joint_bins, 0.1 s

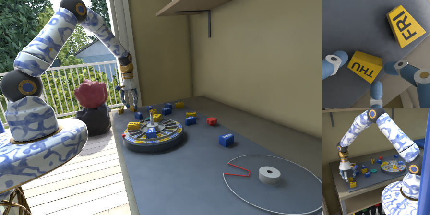R joints -11 37 9 98 -7 46 -58, 524 149 43, 0 0 -100, 15 99 0, 47, tips 0 -52 147, 18 11 146, -18 11 147. Torso joints 489. Base. Camera 44 -768 318, 57 77 -29, 78 -62 -10

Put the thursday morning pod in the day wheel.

128 128 128 128 128 128 128 84 128 128 128 128 128 128 128 128 128 128 128 128 128
